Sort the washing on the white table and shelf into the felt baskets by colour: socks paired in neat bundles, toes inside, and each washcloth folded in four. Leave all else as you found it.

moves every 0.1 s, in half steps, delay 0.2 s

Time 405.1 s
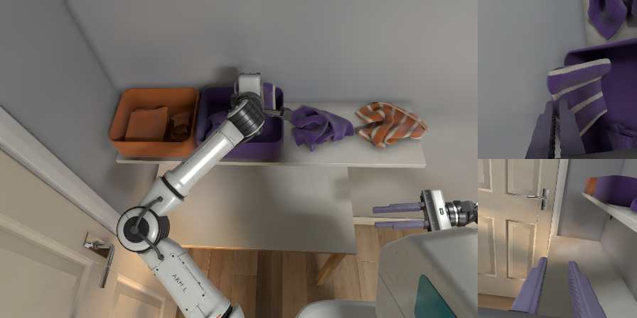C559 R576726334403524507507500600032e681696267 L496670412506555583496584445007e440652305

hold
hold
hold
hold
hold
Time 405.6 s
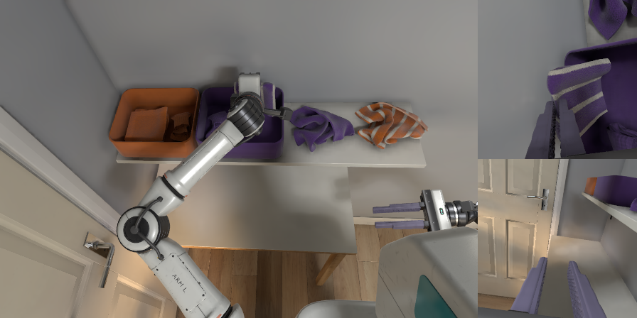C559 R576726334403524507507500600032e681696267 L496669412506555584497584445007e440652305

L500504509502500501500
L498510517
L498516521503500499500
L498520517
L496522498500500500500
L496524476496500500500
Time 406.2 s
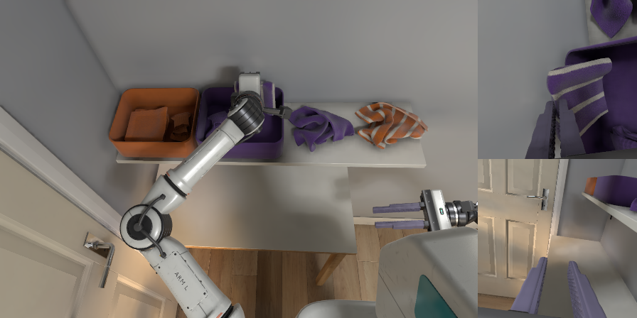C559 R576726334403524507507500600032e681696267 L496673416506554584497584446007e441654307

L497526465491500500500
L497526465488500501500e490494489
L497524465488500501500
L500524464487500500500
L497528465484500501500
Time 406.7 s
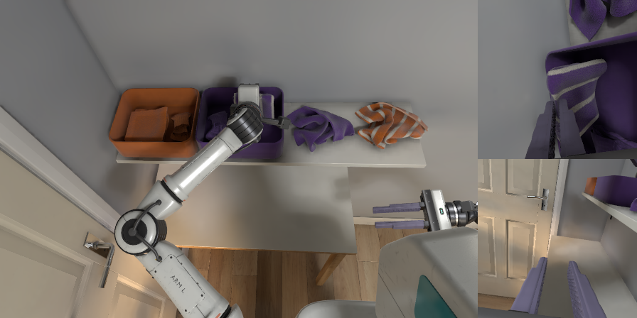C559 R576726334403524507507500600032e681695267 L495679407506560580496580440007e437654304

L496530467483500503500
L499532466481500502500
L500532467479500501500
L499532470478500500500
L498532472475500501500
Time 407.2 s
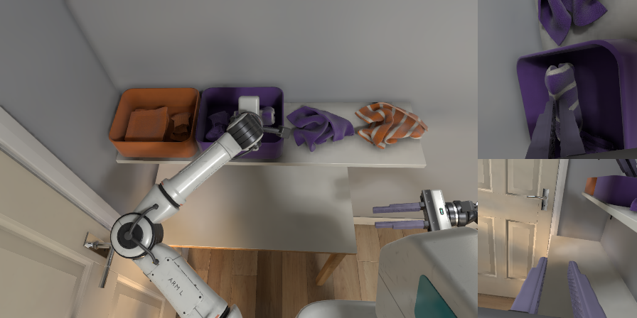C559 R576726334403524507507500600032e681695267 L494688398505572569495569428007e436654303

L498530472472500502500
L497528474470500503500
L500526478470500501500
L502524483475500501500
L501518489479500501500
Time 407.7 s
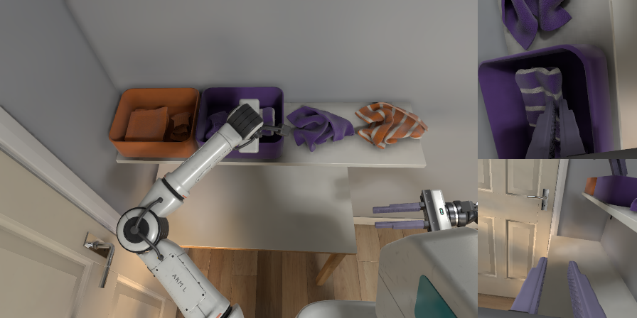C559 R576726334403524507507500600032e681695267 L494696391504588548494548412007e440653306

L498514495484500501500
L499508497
hold
hold
hold
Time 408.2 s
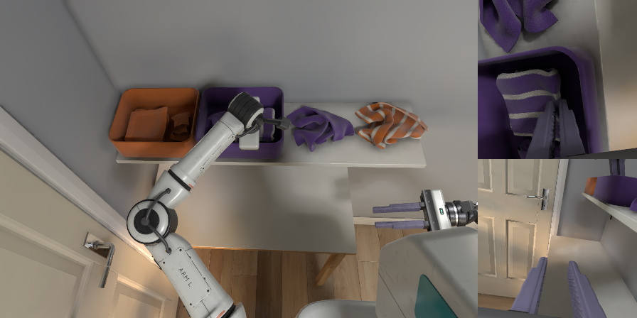C559 R576726334403524507507500600032e681695267 L494699389503593537494538408007e443653309

hold
hold
L500500500499500502514
hold
hold
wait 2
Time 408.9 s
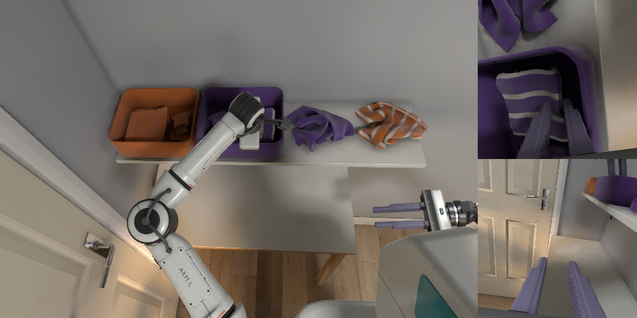C559 R576726334403524507507500600032e681695267 L494699389502593537493537407021e444653309

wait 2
L500490500501500498500
L500480500503500499500
L500468500504500500500
L500460500504500500500
L500458500506500501500
L499460497507500499500e497480488
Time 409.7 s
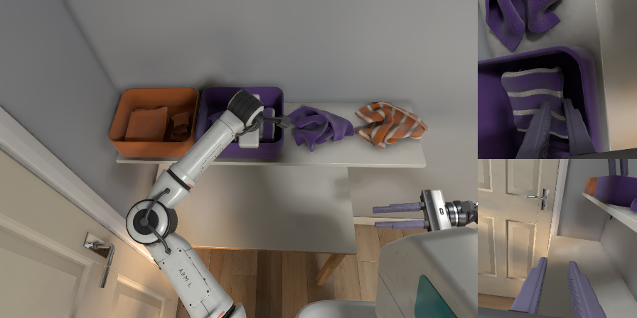C559 R576726334403524507507500600032e681695267 L494694389503592539494540408021e444651308

L499458497510500498500
L499458497512500499500
L500458496512500499500
L500458496512498499500
L500462496511498501500
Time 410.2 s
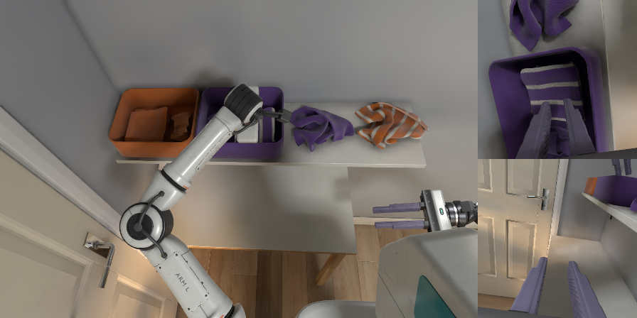C559 R576725334403524507507500600032e681696267 L494682388504588547494548412021e442647305

L500468496509500500500
L499476497507500499500
L498482499504500500500
L500490500503500499500
hold
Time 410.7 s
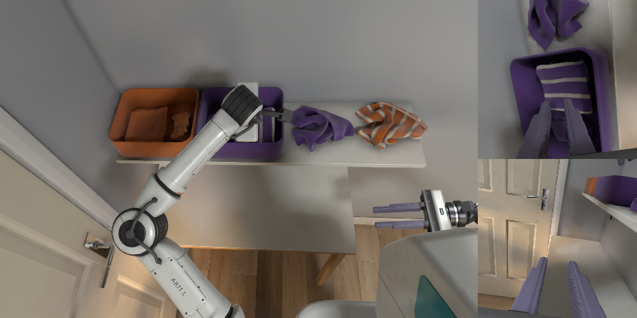C559 R576725334403524507507500600032e681696267 L494673387504583555495555417021e441645302

hold
hold
hold
L511502490507502499500
L527502477512504497503
L541504466518504495500
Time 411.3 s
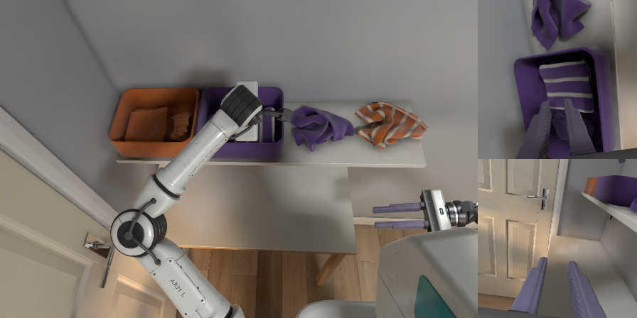C559 R576726334403524507507500600032e681696267 L495673387504582557495558418021e440646301

L550504462522506495506
L556506458523506493500
L556506458523506493500
L555508460523506493500
L557514465521506494500e498500499
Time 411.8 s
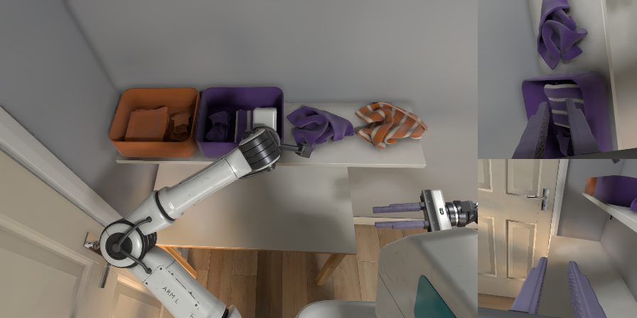C559 R576726334403524507507500600032e681696267 L508674376511568573494574432027e434648298

L557522474519506493500
L559528480518506495503
L561534485516504494500
L561534485516504494504
L559534484517506497500
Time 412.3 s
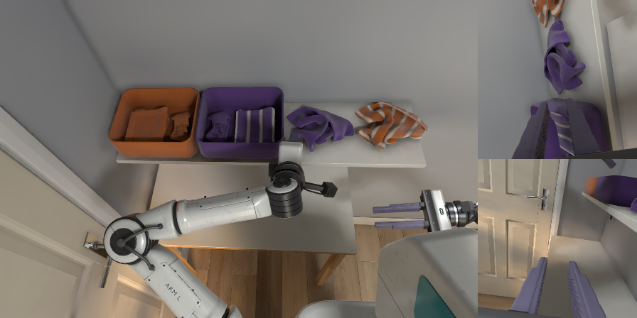C559 R576725334403524507507500600032e681696267 L524680369518552583496585448030e438649302

L557532483517504497500
L553528486516504494500e548506539
L546524487513504495500e542508533
L535518488510504498500
L526514493507502499500
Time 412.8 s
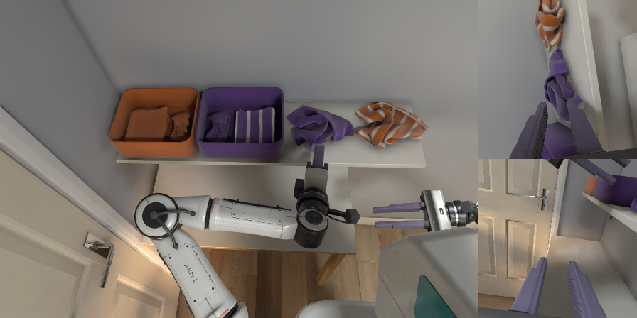C559 R576725334403524507507500600032e681696267 L540688365523538590497592462031e450652313

L512508497
hold
L500500500
hold
L500500500501500498503
L497500501499496493500
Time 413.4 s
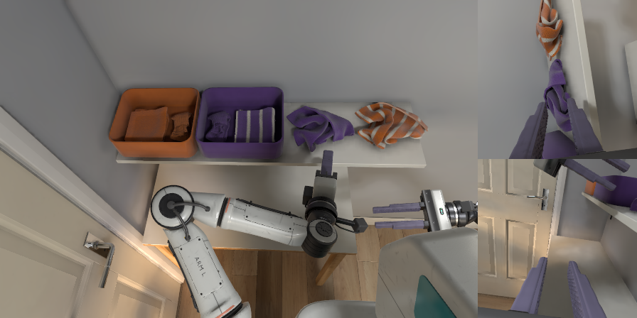C559 R576726334403524507507500600032e681696267 L543690363524535591498594465031e454654316

L494500504493492488504
L493498505489488481500
L492498507487484476500
L491500509488482474500
L489500508488480474504
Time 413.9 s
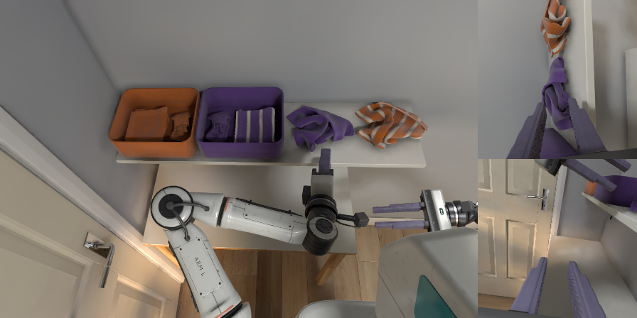C559 R576726334403524507507500600032e681696267 L542690365521538590514590459035e453656316

L490500506486480473500
L492500507486482473500
L492498507486482473500e500502500
L490500506485482475504
L490498506487482476500
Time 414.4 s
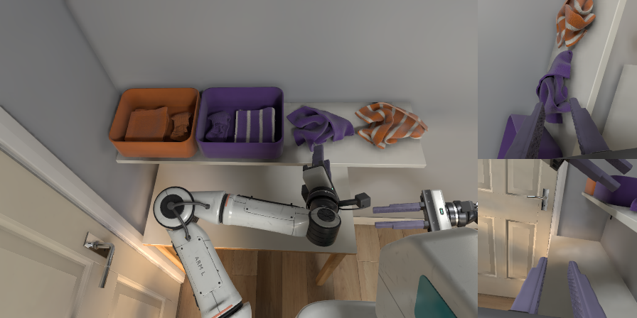C559 R576726334403524507507500600032e681696267 L539690367516545588544577453039e454658317

L492500507488482474500
L492500507488482474500
L492500507486482473503
L492498507486482473500
L490500506488482474500
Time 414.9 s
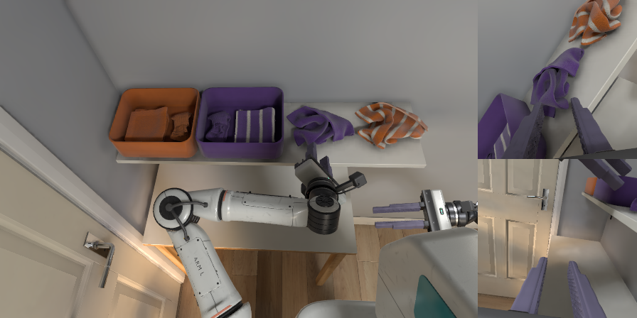C559 R576725334403524507507500600032e681696267 L537690369513553584569556454046e453661317

L490500506488482474500
L493498505488482474504
L493500505485482475500
L493500505485482475500
L495498506488482474500
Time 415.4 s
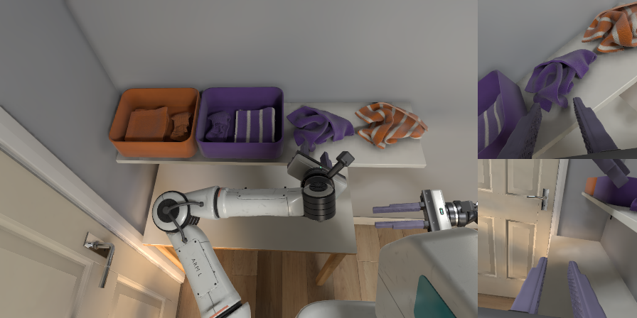C559 R576726334403524507507500600032e681696267 L534690370512560579588531463050e452663317

L494498508488482474503
L493500505489484477500e489502495
L494500504490486480500
L496498503492490485500
L498500504494494488500
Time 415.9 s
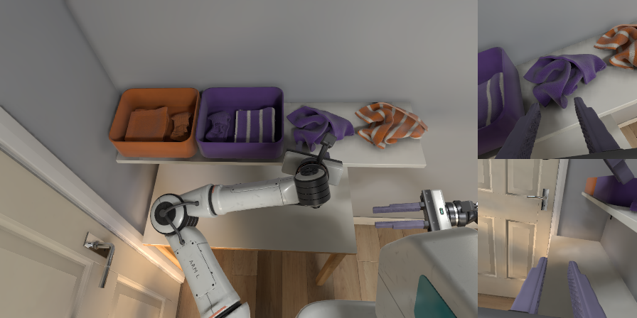C559 R576725334403524507507500600032e681696267 L533689372515566574597506476053e450665316

hold
hold
L500498500500500500500
hold
hold
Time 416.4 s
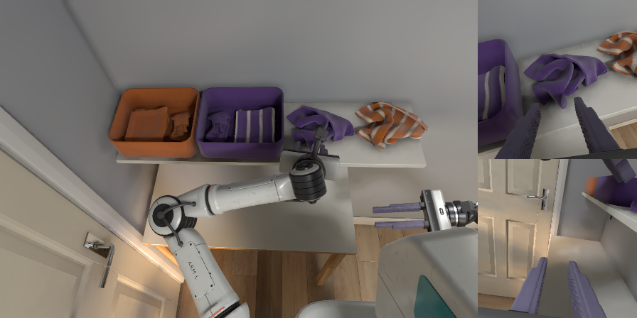C559 R576726334403524507507500600032e681696267 L532689372516567572598500478053e450666316

L501502503496506505500
L501502507494512508500
L500502509490520511500
L499504511487524514497
L498504513484526515500
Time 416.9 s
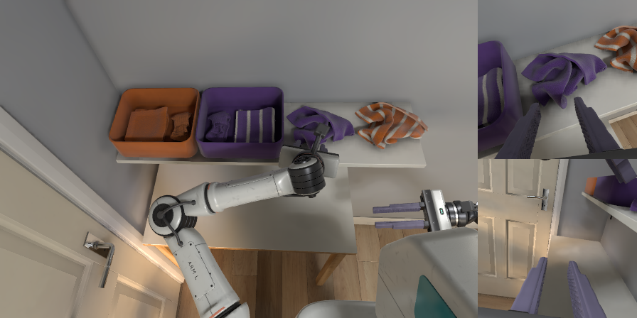C559 R576726334403524507507500600032e681696267 L532690373519571568595504470053e449665316

L498504513484528515500
L498502513486528515500
L497502512486526515496
L497502512486526515500
L497504512486526515500
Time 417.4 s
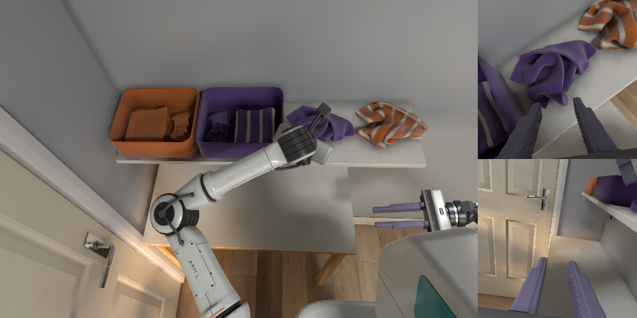C559 R576726334403524507507500600032e681696267 L532691377523583550583511445046e452664317

L497504512486526515500
L497504512485526517497
L495502511485526517500
L494502513486526515500
L494502513486526515500
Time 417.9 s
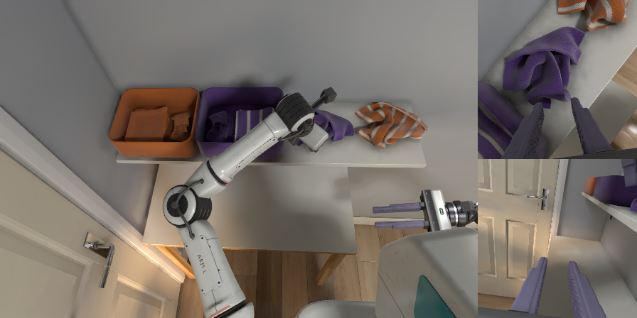C559 R576726334403524507507500600032e681696267 L531692380520593532564512424043e461660321

L494502513486526515497
L494502513486526515500
L494502513486528515500
L494502513486528515500
L494500513488526516496
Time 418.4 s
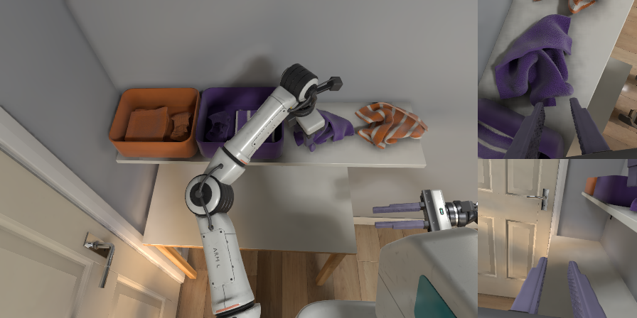C559 R576726334403524507507500600032e681696267 L529692383512598513541507409040e474656324

L493500514488526516500
L493504514486524515500
L495520511491514509500
L495538511
L492540512502500501500
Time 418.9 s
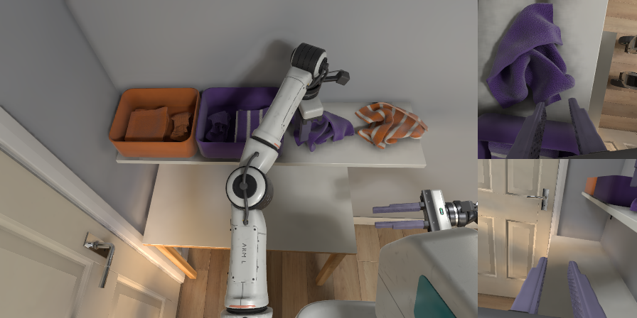C559 R576726334403524507507500600032e681696267 L528694387501600499520499402036e495652324

L497528510
L502514505
hold
L498500499
hold
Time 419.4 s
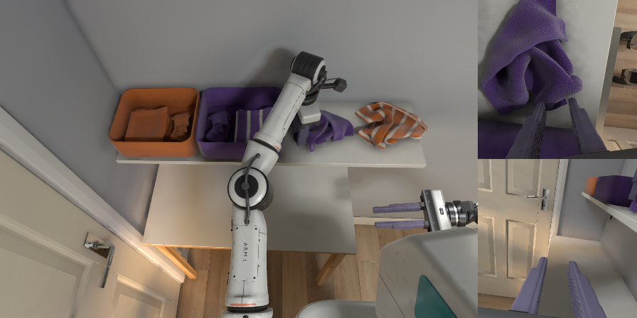C559 R576726334403524507507500600032e681696267 L527701388500600500520500402036e493656325

hold
L500504500500494500497
L498508499500486500500
L495510497500478500496
L494512495500474500504
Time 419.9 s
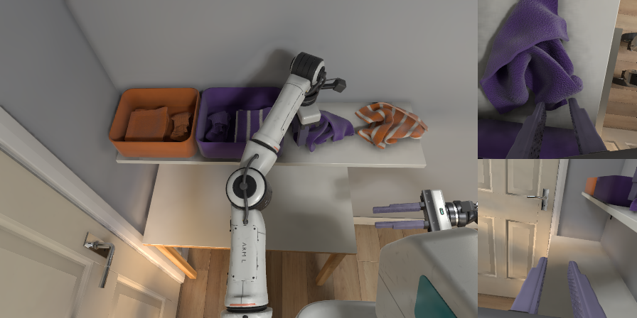C559 R576726334403524507507500600032e681696267 L527701388500600500525500403036e492656326

L495516496500476500509
L496520498500482500500
L496520498500490500500
L498518499
L500514500
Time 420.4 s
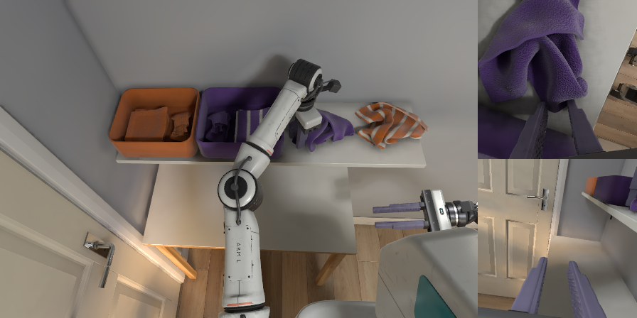C559 R576726334403524507507500600032e681696267 L525706387500600500542500409031e487659326

L500514500
hold
hold
L500512500497500501493
L501510498497500501490
L501510498497500501490
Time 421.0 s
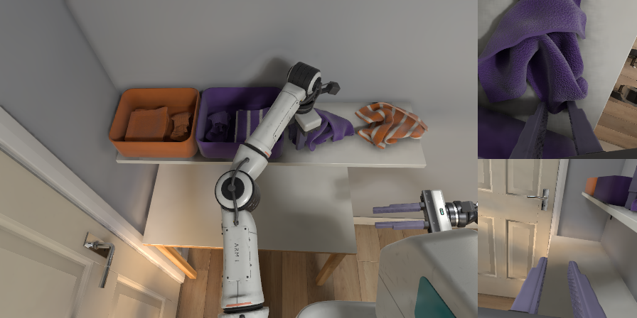C559 R576725334403524507507500600032e681696267 L525706387500600501542501409031e486660326

L501510498498500499490
L500510500500500500497
hold
hold
hold
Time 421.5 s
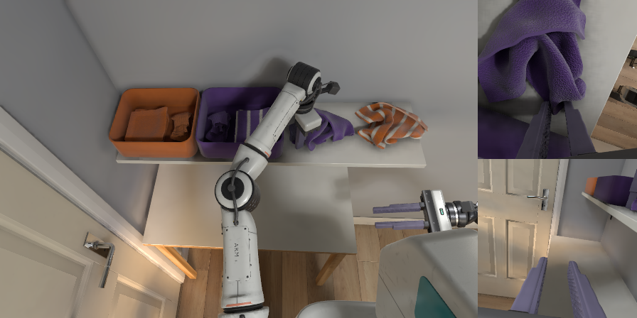C559 R576725334403524507507500600032e681696267 L526706387500600501543501410021e486660326

hold
L500510500497502501494
hold
L501510498
hold
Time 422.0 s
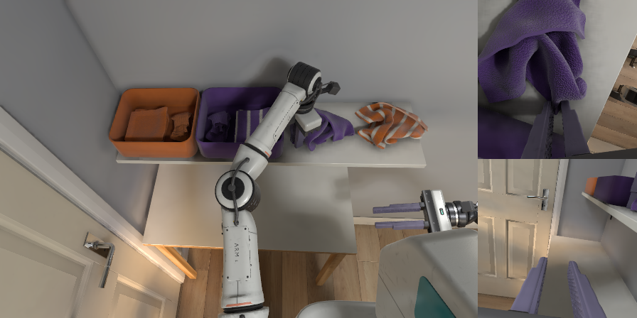C559 R576725334403524507507500600032e681696267 L526706387500600500542500409013e486660326

hold
L500510500498500499497
hold
L500510500499500502497
hold
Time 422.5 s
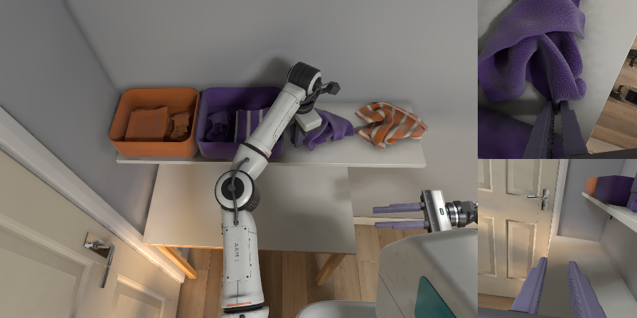C559 R576725334403524507507500600032e681696267 L526706387501600501543500410011e486660326

L500510500497500501497
hold
hold
hold
L501494498503506499500
L501476498507512499507
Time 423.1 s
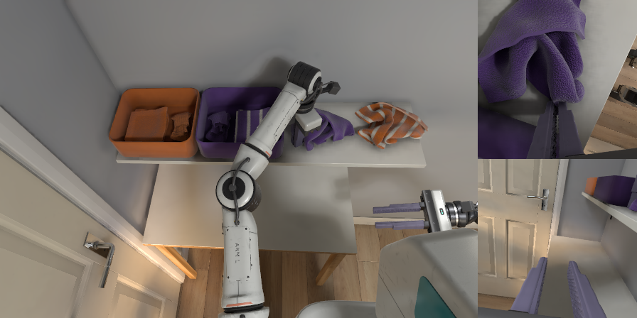C559 R576725334403524507507500600032e681696267 L526706387500600500543500410005e486660326

L498454499511516496500
L499438497514518494500
L500436496515520492500
L501442494517522493500
L501448489519522493500
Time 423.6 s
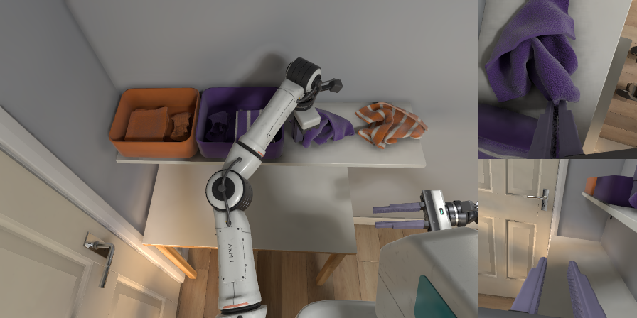C559 R576725334403524507507500600032e681696267 L526696386504599510531508405005e478655324

L500452487520522492500
L500454487520520490500
L501454485520520490500
L501454485520522490500
L501454485520522490500
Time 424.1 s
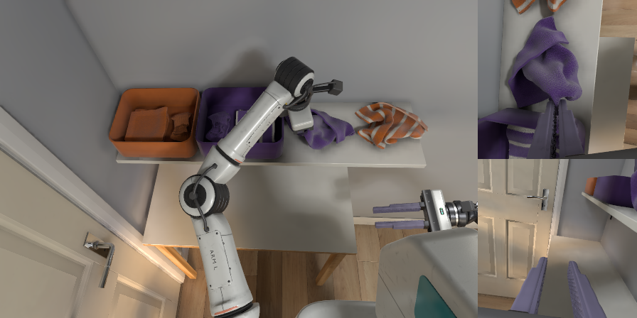C559 R576725334403524507507500600032e681696267 L526682383516595527513525404005e465653320

L501454485520520490500
L501454485520520492500
L501452480521518493500
L501450476521514493500
L497450470521510493500
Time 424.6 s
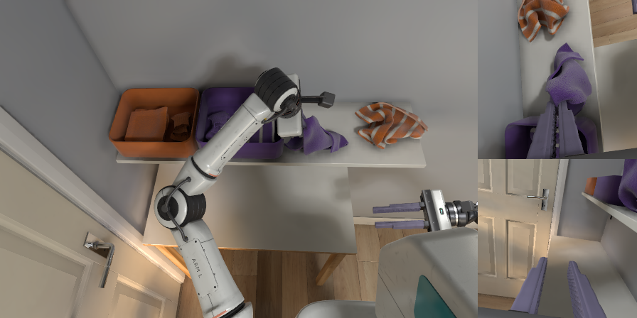C559 R576726334403524507507500600032e681696267 L526669379530586540497543410005e454653316

L496448462521506493500
L495448460522504495500
L495448460522502495500
L497446461521502494500
L496448458521504494500
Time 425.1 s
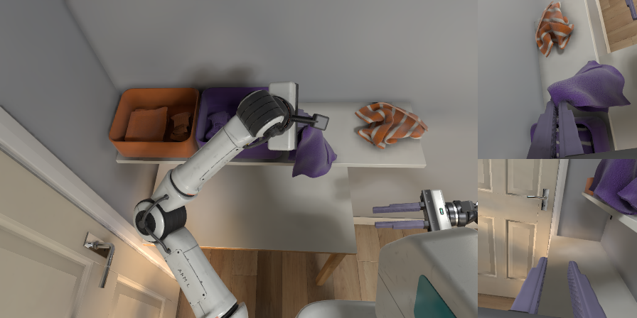C559 R576725334403524507507500600032e681696267 L525654369538574556494562422005e445652309

L492460452513504495500
L489472444508502497500
L489478439504502497500
L489482439504504497500
L491484445
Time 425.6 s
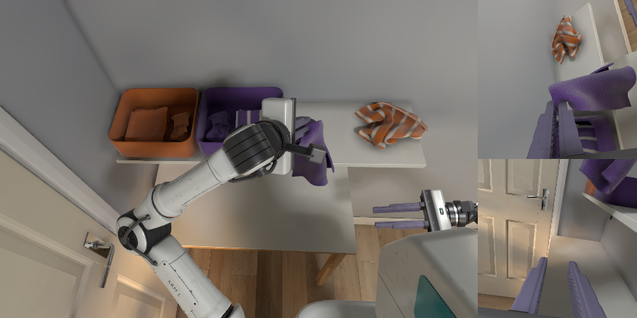C559 R576726334403524507507500600032e681696267 L523643355543563565496573432005e438650303

L490486453501502498500
L493490463
L495492473
L498496486
hold
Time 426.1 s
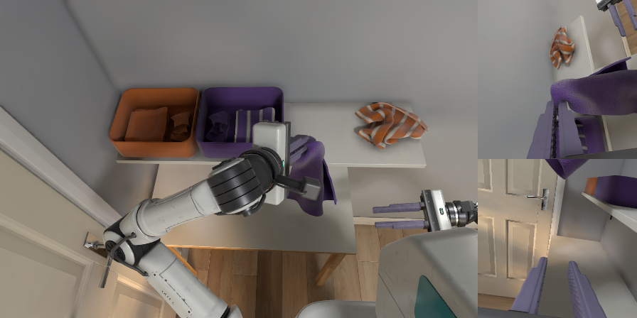C559 R576725334403524507507500600032e681696267 L520639342545561565496574433005e435649299

hold
hold
hold
L500500500503500499500
hold
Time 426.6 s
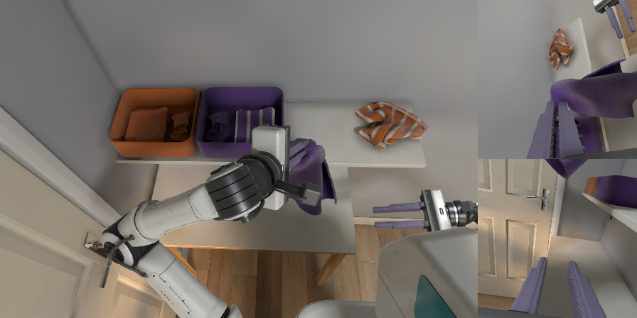C559 R576726334403524507507500600032e681696267 L520639341545562565495574433005e435649299

hold
hold
hold
hold
hold
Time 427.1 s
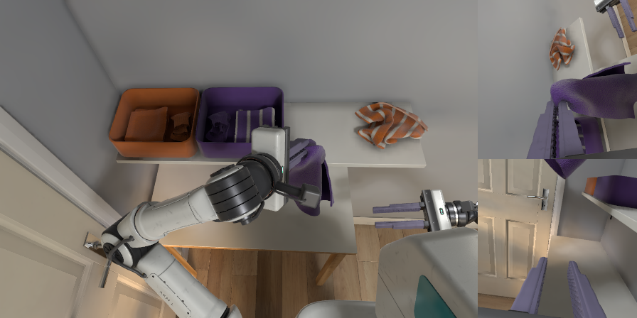C559 R576726334403524507507500600032e681696267 L520639341545561565496575433005e435649299

hold
hold
hold
hold
hold
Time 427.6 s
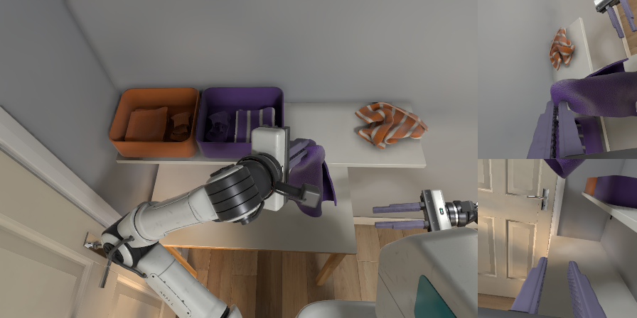C559 R576726334403524507507500600032e681696267 L520639341545561565496574433005e435649299

L498512499494498504500
L496524498486498506500
L497536496480496508500
L495548496477492511500e510492507
L494550495474492512500
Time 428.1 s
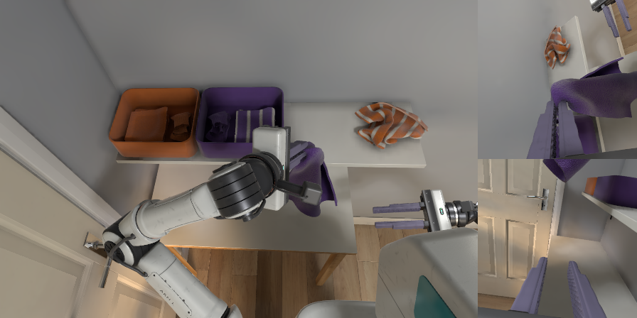C559 R576726334403524507507500600032e681696267 L520642341542567561494569428005e437648300

L494548495472494511500
L494550495472494511500e510494507
L494550495474492512500e507486499
L495546496474494512500e510482498
L497544496475496515500e513482502
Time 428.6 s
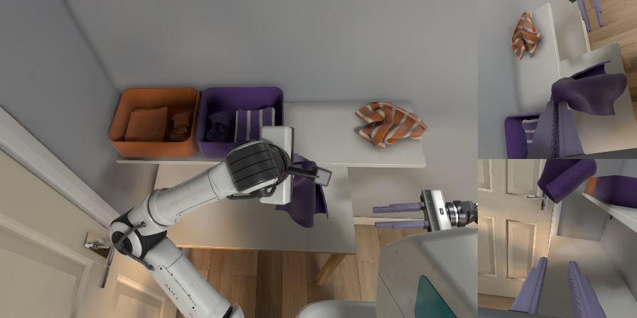C559 R576726334403524507507500600032e681696267 L518656340530584545493549413005e440646302

L496544498475496515500e515482505
L496544500475496515500e517482506
L496544500475496515500e522482506
L497542501477496516500e523482507
L497538501480496515500e523482507
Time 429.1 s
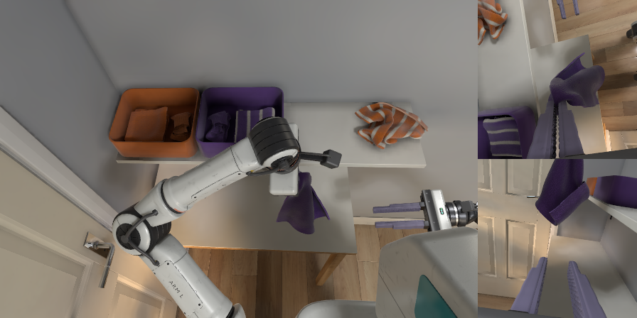C559 R576726334403524507507500600032e681696267 L517669339516596524492525404005e444641303

L498532499481498511500e522484506
L498524499485498508500e516492508
L500516500490498506500
L500510500
L500504500497500501500
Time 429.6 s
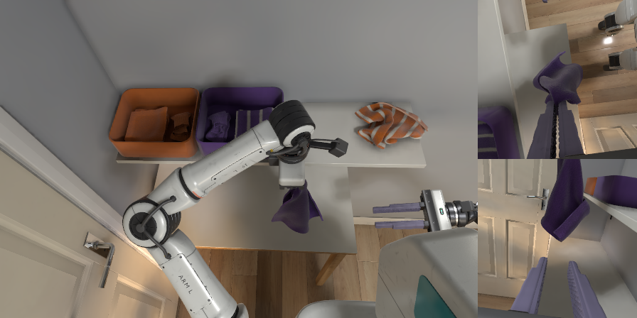C559 R576725334403524507507500600032e681696267 L516678339505600506493507400005e450638305

hold
hold
hold
hold
hold
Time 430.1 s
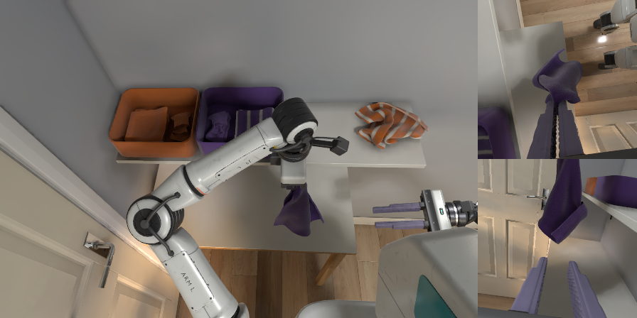C559 R576726334403524507507500600032e681696267 L516679339504600505493505400005e450638306

hold
hold
hold
hold
hold
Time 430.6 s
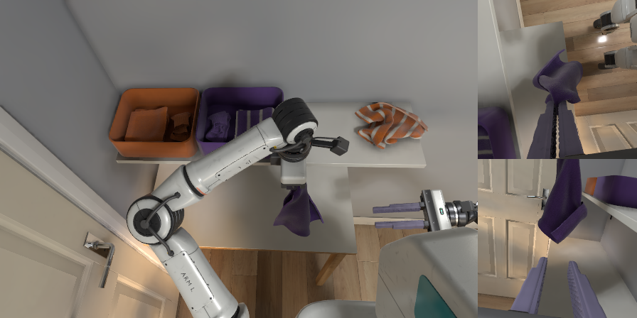C559 R576726334403524507507500600032e681696267 L516679339504600505493505400005e450638306

hold
hold
hold
hold
hold
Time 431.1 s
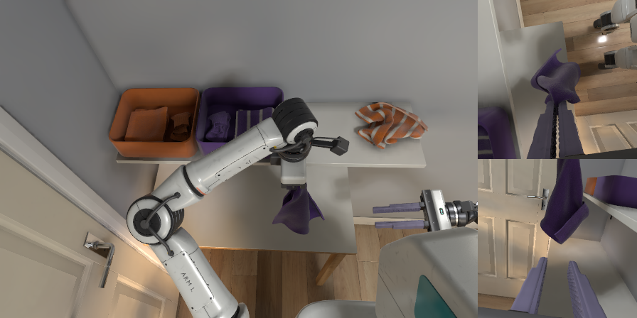C559 R576726334403524507507500600032e681696267 L516679339504600505493505400005e450638306

hold
hold
hold
hold
hold
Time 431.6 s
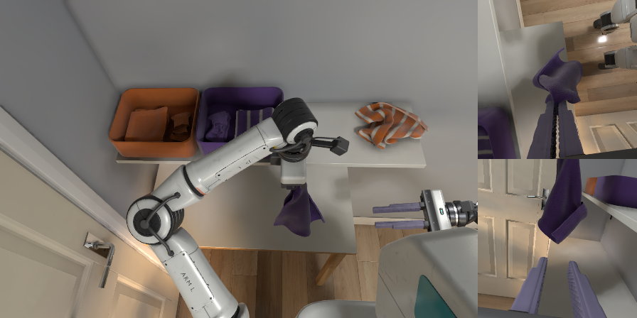C559 R576726334403524507507500600032e681696267 L516679339504600505493505400005e450638306

hold
hold
hold
hold
hold
